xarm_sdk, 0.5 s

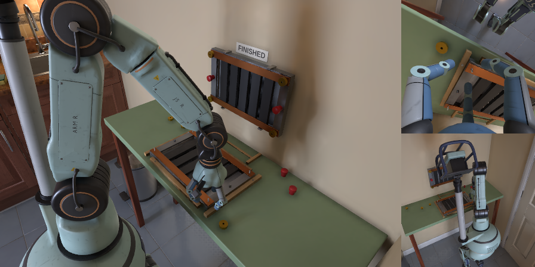R 262 -126 66, 0 1 -100, 6 100 1, 58, tips 0 -37 146, 32 18 146, -32 19 146. Base. Camera -67 -503 677, 50 63 -59, 78 -63 -2
arm.set_servo_cartesian([262.2, -125.7, 66.2, 179.2, 0.2, 176.6])
arm.set_gripper_position(346)
arm.move_thumb(0.0, -36.9, 146.2)
arm.move_index(32.1, 17.9, 146.3)
arm.move_middle(-32.3, 18.6, 146.5)
base.move(0.0, 0.0, 0.0)

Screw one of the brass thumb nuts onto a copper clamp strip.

arm.set_servo_cartesian([259.8, -194.0, 65.5, 179.6, -0.1, 186.3])
arm.set_gripper_position(347)
arm.move_index(32.2, 17.6, 146.3)
arm.move_middle(-32.5, 19.1, 146.2)
base.move(0.1, 0.0, 0.0)
